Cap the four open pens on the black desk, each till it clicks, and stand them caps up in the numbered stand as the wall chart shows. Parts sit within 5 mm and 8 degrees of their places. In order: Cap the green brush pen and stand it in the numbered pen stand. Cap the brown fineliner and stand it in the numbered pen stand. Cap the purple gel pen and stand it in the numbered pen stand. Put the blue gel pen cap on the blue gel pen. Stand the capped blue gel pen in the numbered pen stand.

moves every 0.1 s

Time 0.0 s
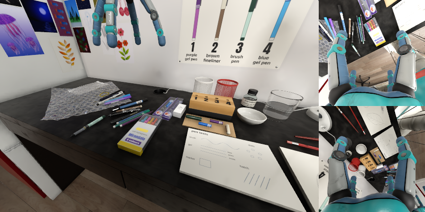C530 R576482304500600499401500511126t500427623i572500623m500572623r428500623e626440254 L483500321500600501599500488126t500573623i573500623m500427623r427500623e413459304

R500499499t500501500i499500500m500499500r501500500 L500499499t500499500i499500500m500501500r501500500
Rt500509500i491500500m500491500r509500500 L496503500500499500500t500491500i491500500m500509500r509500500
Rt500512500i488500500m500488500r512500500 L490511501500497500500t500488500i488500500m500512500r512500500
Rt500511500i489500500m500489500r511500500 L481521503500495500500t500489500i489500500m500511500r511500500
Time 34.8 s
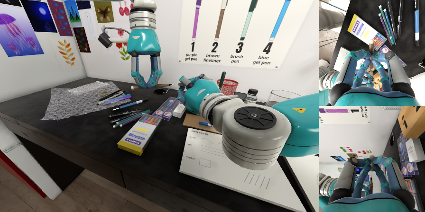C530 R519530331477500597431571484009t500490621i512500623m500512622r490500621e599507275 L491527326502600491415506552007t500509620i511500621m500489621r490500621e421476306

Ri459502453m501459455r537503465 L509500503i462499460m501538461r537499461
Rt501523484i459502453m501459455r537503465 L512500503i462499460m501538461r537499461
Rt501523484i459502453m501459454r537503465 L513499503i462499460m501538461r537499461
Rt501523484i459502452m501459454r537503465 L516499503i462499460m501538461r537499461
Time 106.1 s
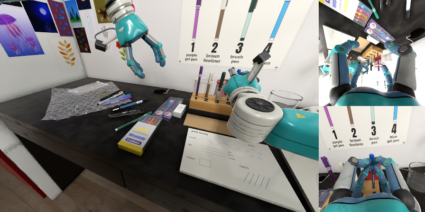C530 R562528344536488593564576485010t500489621i512500624m500512622r490500622e603530254 L492517339545589510424532556075t500545623i545500623m500456623r456500623e404480302

R501505500t500497500i503500500m500503500r497500500
Rt500497500i503500499m500504500r497500499
Rt500492501i510500500m500510500r491500500
R499497499500500500500t500492502i510500500r490500501
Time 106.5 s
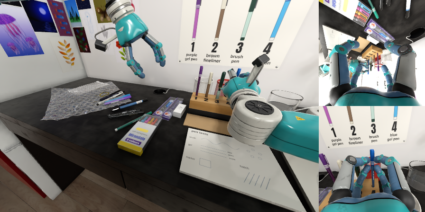C530 R563529344536489593564576485021t500484621i517500623m500518622r485500621e603530253 L492517339545589510424532556075t500545623i545500623m500456623r456500623e404480302

Rt500493502m500507501r491500502
Rt500495501
Rt500497501r497500501
Rm500501500
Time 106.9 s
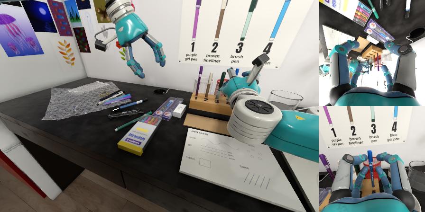C530 R562529344536489593564576485032t500478623i523500623m500523623r478500623e603530253 L492517339545589510424532556075t500545623i545500623m500456623r456500623e404480302

hold
Rt500499500r499500500
hold
R499498495
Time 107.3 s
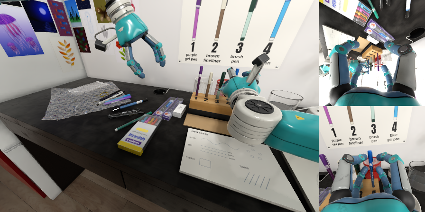C530 R562529344536489593564576485033t500477623i523500623m500523623r477500623e603530253 L492517339545589510424532556075t500545623i545500623m500456623r456500623e404480302

R495498487
R492497478
R489495472
R488492469
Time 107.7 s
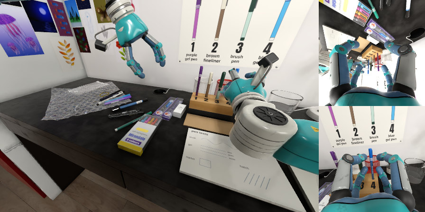C530 R559528336536489593564576485033t500476623i523500623m500523623r477500623e603532250 L492517339545589510424532556075t500545623i545500623m500456623r456500623e404480302

R487488468
R488483469
R488480470
R490481474
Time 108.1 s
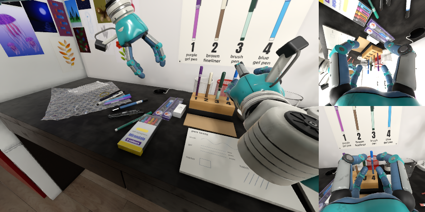C530 R554521321536489593563576485034t500476623i523500623m500523623r477500623e602535247 L492517339545589510424532556075t500545623i545500623m500456623r456500623e404480302

R492484480
R495490488
R498495495
hold
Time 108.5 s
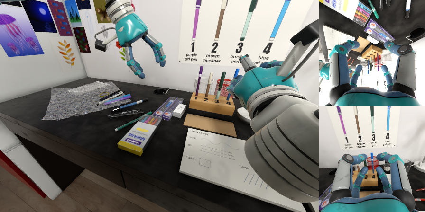C530 R552518317536489593564576485034t500476623i523500623m500523623r477500623e601536246 L492517339545589510424532556075t500545623i545500623m500456623r456500623e404480302

hold
R500499499
hold
hold
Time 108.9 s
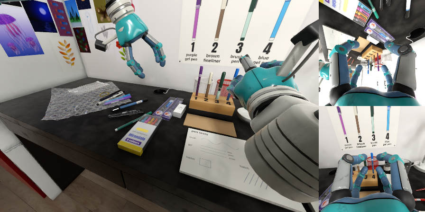C530 R552518317536489593564576485034t500476623i523500623m500523623r477500623e601536246 L492517339545589510424532556075t500545623i545500623m500456623r456500623e404480302

hold
hold
hold
hold
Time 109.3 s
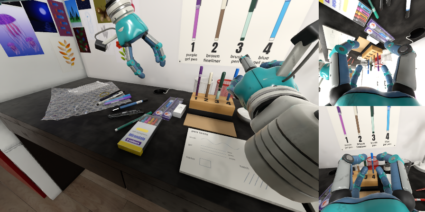C530 R552518317536489593564576485034t500476623i523500623m500523623r477500623e601536246 L492517339545589510424532556075t500545623i545500623m500456623r456500623e404480302

done
